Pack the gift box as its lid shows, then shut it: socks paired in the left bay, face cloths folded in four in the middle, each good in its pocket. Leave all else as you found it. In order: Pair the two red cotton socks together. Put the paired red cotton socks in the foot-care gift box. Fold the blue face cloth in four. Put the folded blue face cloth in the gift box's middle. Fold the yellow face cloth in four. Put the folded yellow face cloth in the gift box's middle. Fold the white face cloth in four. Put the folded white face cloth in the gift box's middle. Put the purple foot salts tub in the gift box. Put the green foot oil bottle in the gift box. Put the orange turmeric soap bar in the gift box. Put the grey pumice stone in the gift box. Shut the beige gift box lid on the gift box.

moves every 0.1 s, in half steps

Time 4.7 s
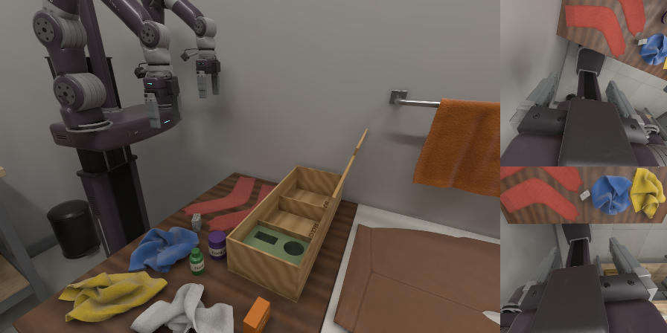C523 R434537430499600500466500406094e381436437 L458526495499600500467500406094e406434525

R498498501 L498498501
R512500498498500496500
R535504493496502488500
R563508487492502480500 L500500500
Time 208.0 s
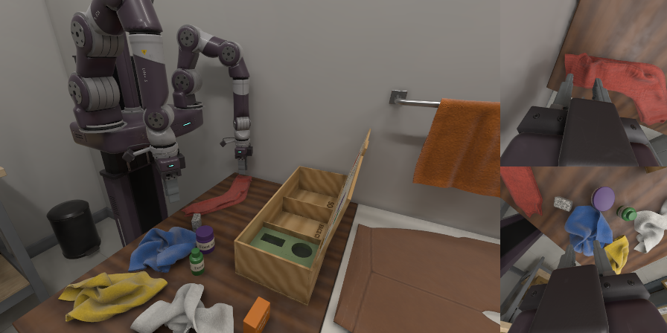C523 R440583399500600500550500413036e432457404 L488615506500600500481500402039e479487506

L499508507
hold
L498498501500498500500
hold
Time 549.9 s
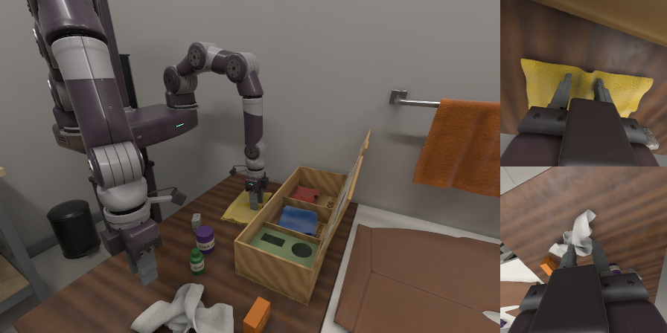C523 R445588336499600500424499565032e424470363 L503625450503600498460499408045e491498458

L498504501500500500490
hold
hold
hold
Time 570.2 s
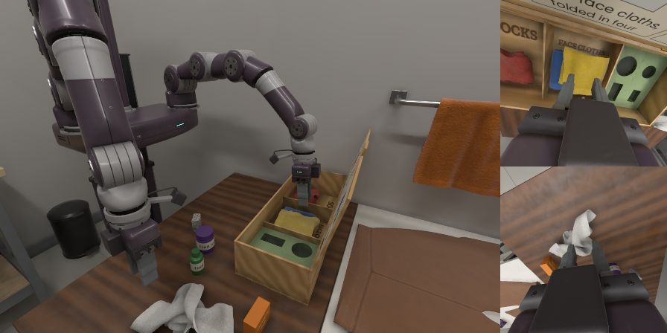C523 R446588336499600500424499565032e424470363 L540594410509599493456497410035e490496449

L501480529503512501500
hold
hold
hold
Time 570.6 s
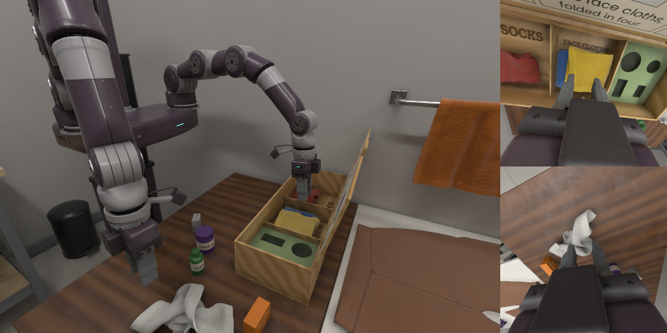C523 R446588336499600500424499565032e424470363 L540592412508599493453497412035e491493451

hold
R509502500 L489482510501500497503
R520508499 L482466518501502497505
R525510496 L476458524498502496500
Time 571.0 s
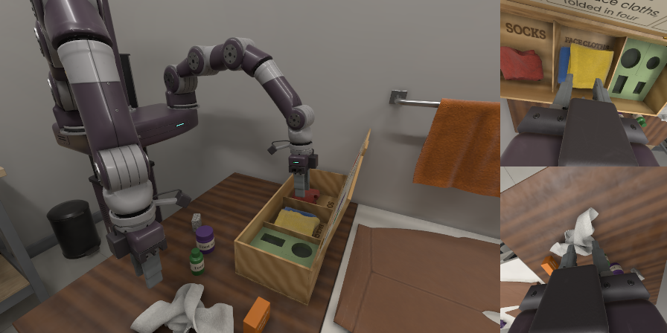C523 R448589335499600500424499565032e425472363 L538589414509599493452498412040e489488452

R527512495499502498500 L474460527498502496500
R529512494 L470460529498504496500
R530512493 L468460533497504495503
R530512493 L460464537497502495500
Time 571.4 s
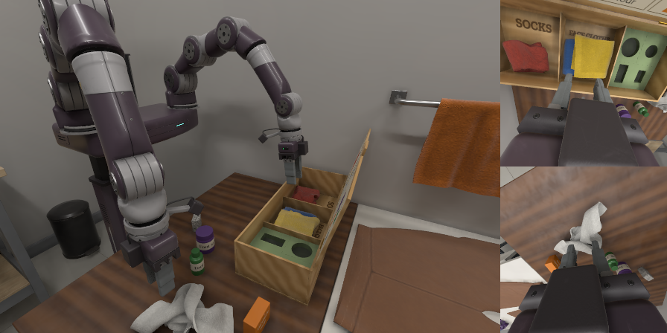C523 R455592333499600500424500565032e429477363 L531580420513599491450498413043e485475455

R531514495500502500500 L456468541497502495500
R533514494 L453470543496504493500
R533514494499502498500 L450470547495504491503
R533514494 L445472549493504490500
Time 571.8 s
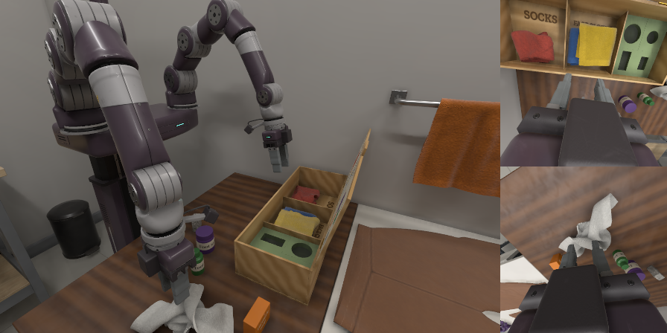C523 R462596332499600500425499566032e432482363 L521574429519597487448499415046e478462461

R533514494 L442474553493504490500
R532514492 L440476554494504489500
R530512493499502498500e511520499 L441478551493504488503e451468539
R527512495e508512498 L442480549493504488500e431488554
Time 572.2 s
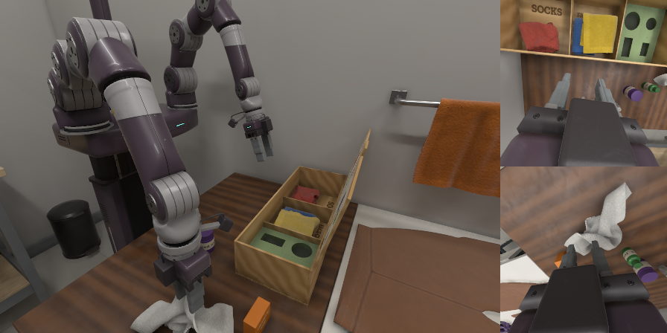C523 R469599330500600500426500567032e436489362 L509569440527594481445499416049e469453469

R523510497 L443484546494504489500
R520508496 L447488541494502489500
R514506497 L460494532496502493500
R509504500 L474498518496502497500
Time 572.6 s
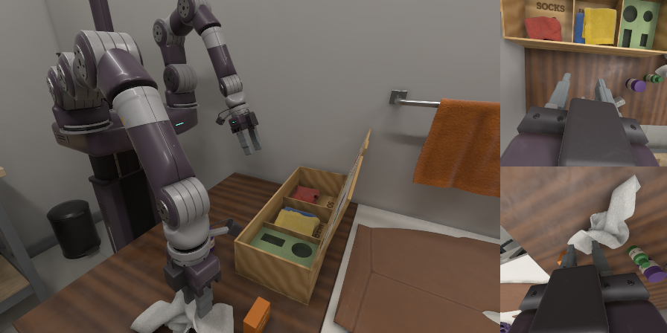C523 R472601329500600500426500567032e438493362 L500567447533592477443499418049e452455482

R509502500 L480500513497502499500e490496507
R508504498500502500500 L485498515498500496500
R506502499 L483496520499500494500
R504500500 L481496519
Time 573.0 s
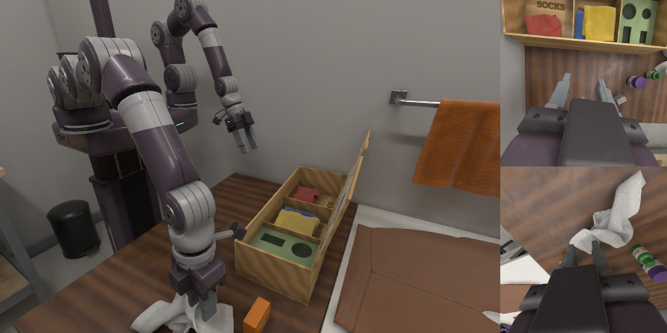C523 R474602329500600500426500568032e439495362 L497567450535590475443499418049e448454485

R504498500 L480496517500500496500
R511504499 L471496522498502492500
R519508497 L454496538496502488500
R516506496 L454496538494502489500
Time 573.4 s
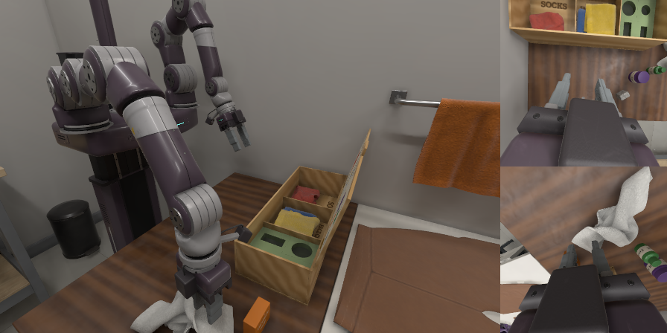C523 R477603328500600500426500568032e440498362 L490566456540588473442501419049e447451486

R508502498 L474496523
hold
R499498503
hold
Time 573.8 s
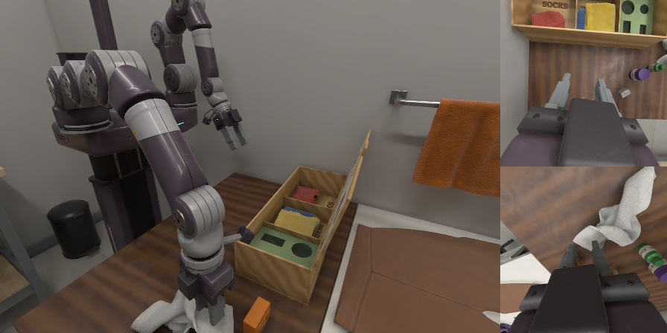C523 R478604328500600500426500568032e440500363 L488566457541587472442501419049e446449486

hold
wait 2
L498500501
hold
hold
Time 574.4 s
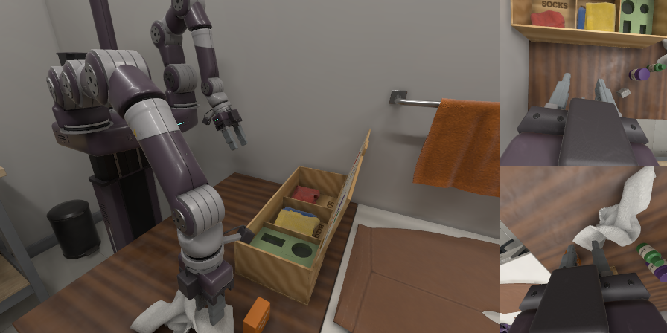C523 R478604328500600500426500568032e440500363 L488566457541587472442501419049e447449486

L498500501
hold
R499500503
R504514507500498500500
R510530511500496500503
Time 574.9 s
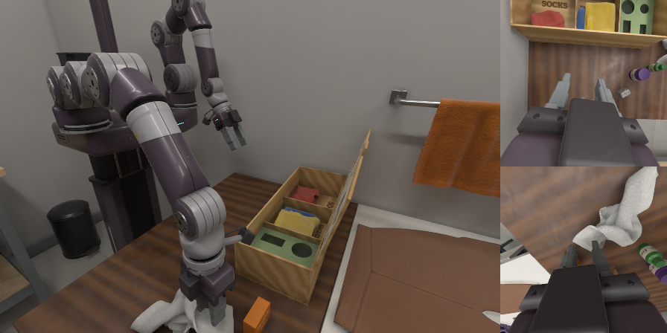C523 R478606328500600500426500567032e440501363 L488566457541587472442501419049e447450486

R511540512500494500500
R510540511499494498500
R506540508
R503538505
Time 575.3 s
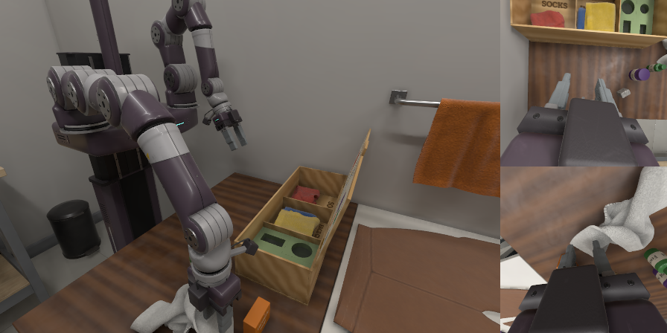C523 R480615330500600500424500565035e442509364 L488566457541587472442501419049e447450486

R500534504
R499532503
R499526503
R499522503
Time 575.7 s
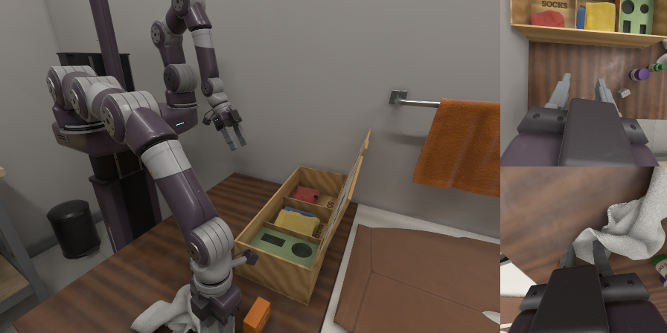C523 R481621330500600500424500565035e442517364 L488566457541587472442501419049e447450486

R498512501
R498504501500498500500
hold
R499498503498500501497
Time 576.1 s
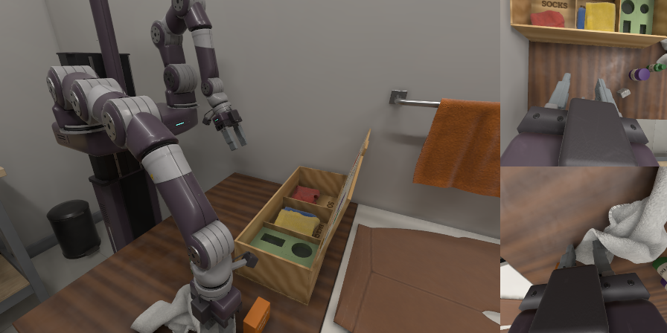C523 R480623330500600500423500564035e441519364 L488566457541587472442501419049e447450486

hold
hold
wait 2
R498502501
R498506501
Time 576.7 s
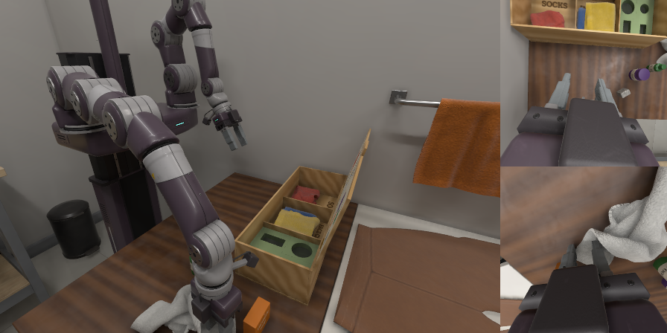C523 R481623330500600500424500564032e442519365 L488566457541587472442501419049e447450486

R498508501500500500503
R500506500
R498508501
R499510503499500498497
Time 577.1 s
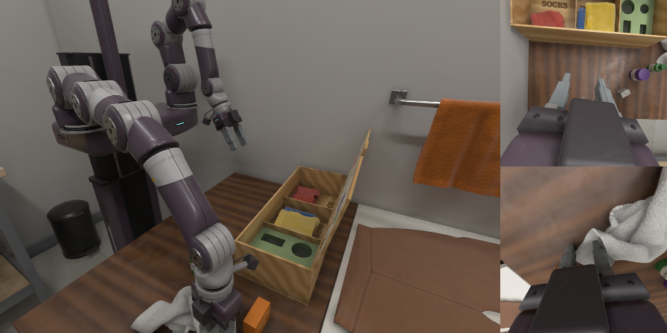C523 R481624330499600500424500564035e441522365 L488566457541587472442501419049e447450486

R498498501500500500500
hold
hold
hold
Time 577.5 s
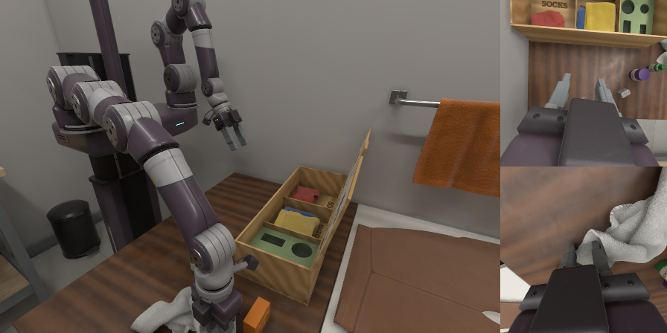C523 R481624330499600500424499564032e441522365 L488566457541587472442501419049e447450486

R499498503499500498500
hold
R499498503499500498503
R498500501
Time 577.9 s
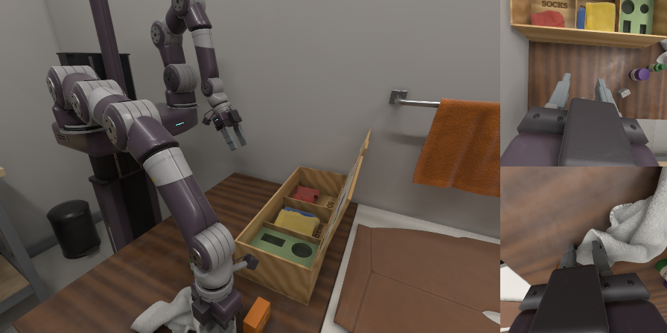C523 R481624330500600499423500564034e441521365 L488566457541587472442501419049e447450486

R498502501
R499504503500500500497
hold
hold
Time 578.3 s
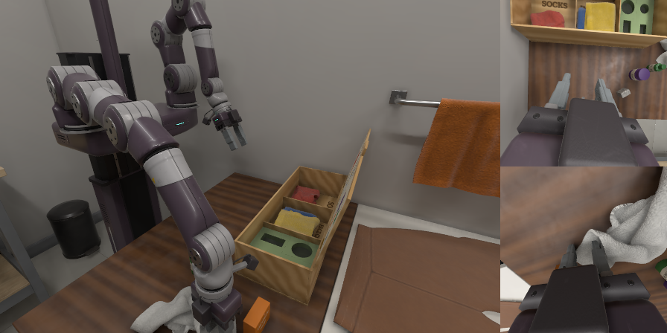C523 R481624330500600500423500564032e441521365 L488566457541587472442501419049e447450486

hold
hold
hold
R498490501501500497503
R498480501
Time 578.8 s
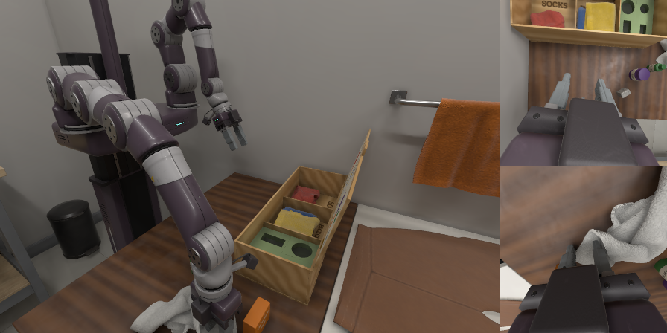C523 R481623330501600500423500564035e441521365 L488566457541587472442501419049e447450486

R499476503
R500478504
R503486510500498500500
R503494514500496500500
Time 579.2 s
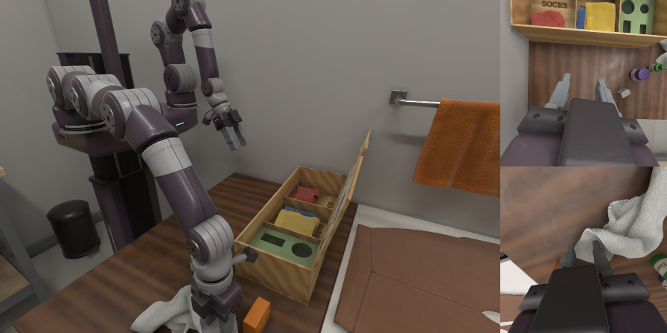C523 R481620331501600500423501564035e442516364 L488566457541587472442501419049e447450486

R502498517500494500500
R502500517
R502502512500498500500
R501508506
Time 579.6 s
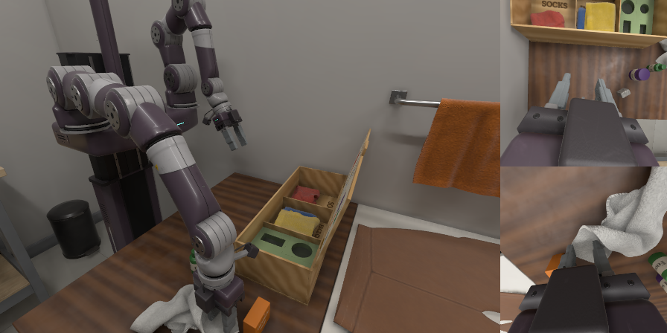C523 R482621334501600500421500562035e443515366 L488566457541587472442501419049e447450486

R499512503
R498514501
R498508501
hold
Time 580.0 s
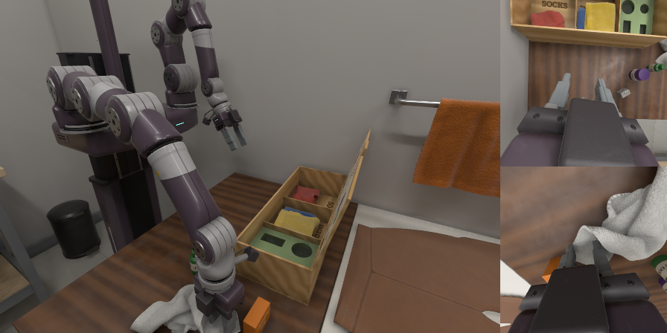C523 R482623334501600500421500562035e443518366 L488566457541587472442501419049e447450486

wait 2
R498500501
R499504503
R499506503
R498506501500500500497
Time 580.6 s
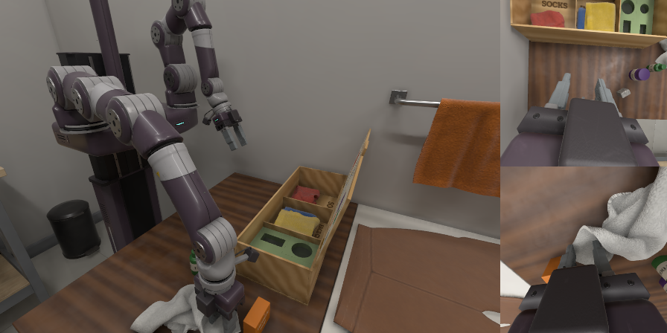C523 R482624334501600500421500562035e443518366 L488566457541587472442501419049e447450486

R498508501
R498508501
R498508501
R498498501
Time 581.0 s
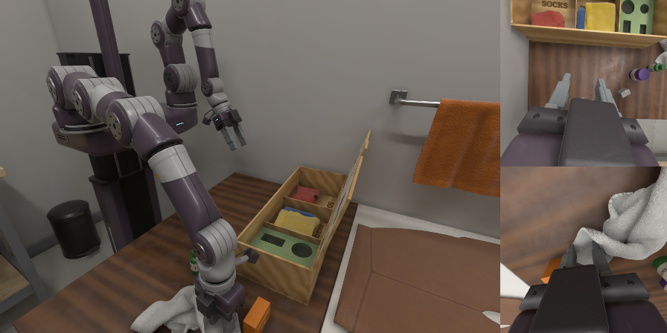C523 R482624334500600500421500562032e443520366 L488566457541587471442501419049e447450486

hold
R498500501500500500503
R498500501
hold
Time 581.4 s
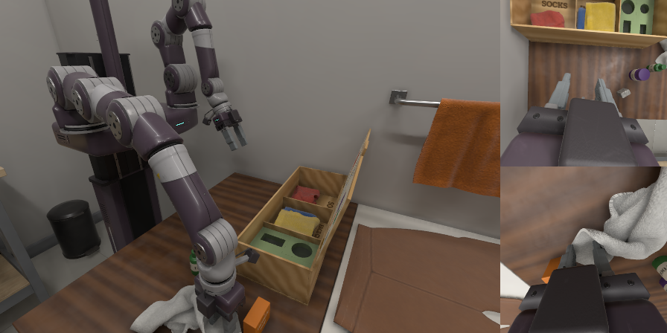C523 R482624334500600501421500562034e443519366 L488566457541587472442501419049e447450486

hold
hold
R498502501
hold
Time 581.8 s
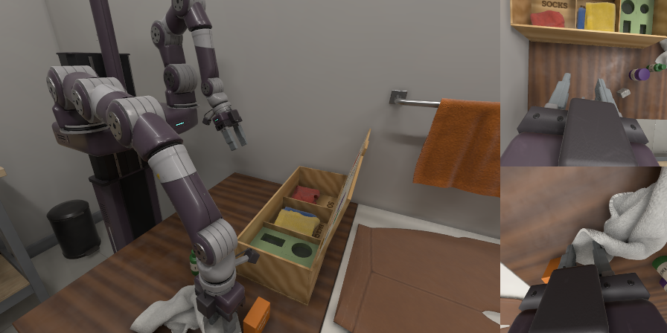C523 R482624334500600501421500562034e443519366 L488566457541587472442501419049e447450486

R499502503
hold
hold
R498502501499500498490
R498504501499500498490
